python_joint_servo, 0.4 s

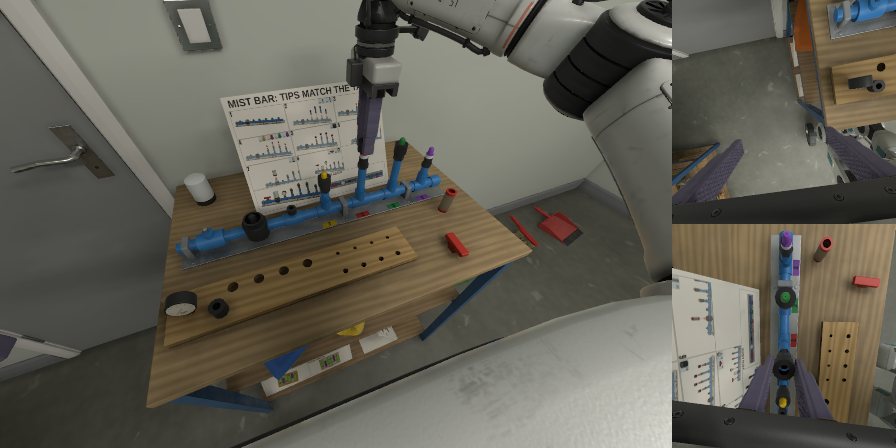R joints 106 31 -91 65 -80 102 -51, 568 -233 206, 0 0 -100, -100 8 0, 31. L joints 119 86 -95 122 105 -109 39, 320 385 189, 0 0 -100, 0 -100 0, 128. Torso joints 360. Base. Head -18 49. Camera 144 -24 467, 63 -21 -75, -31 -95 0
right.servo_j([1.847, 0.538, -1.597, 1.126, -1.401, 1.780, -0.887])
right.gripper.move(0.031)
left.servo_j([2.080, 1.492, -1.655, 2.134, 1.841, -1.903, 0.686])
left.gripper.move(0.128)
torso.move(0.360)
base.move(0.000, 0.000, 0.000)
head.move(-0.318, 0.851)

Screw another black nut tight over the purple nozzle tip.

right.servo_j([1.831, 0.547, -1.600, 1.144, -1.407, 1.761, -0.880])
right.gripper.move(0.000)
